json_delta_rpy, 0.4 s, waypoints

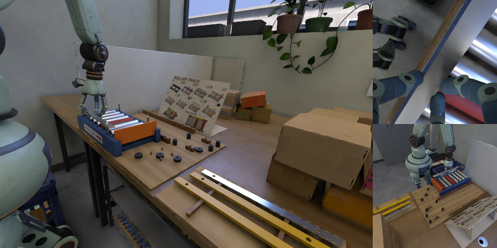R 283 175 870, -10 4 -99, 100 0 -10, 18, tips 0 -23 147, 9 10 143, -10 10 143. Base. Camera 15 -581 1108, 71 62 -34, 67 -74 6

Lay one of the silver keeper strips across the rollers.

{"arm": {"position": {"x": 0.3, "y": 2.1, "z": -4.7}, "rotation": {"roll": 0.6, "pitch": -0.1, "yaw": 0.5}, "grip": 0.02, "thumb": {"thumb_x": 0.0, "thumb_y": 11.9, "thumb_z": -5.0}, "index": {"index_x": -3.3, "index_y": -7.2, "index_z": -2.5}, "middle": {"middle_x": 2.1, "middle_y": -6.4, "middle_z": -2.2}}, "base": {"forward": 0.1, "left": 0.0, "turn_left": 0.0}}
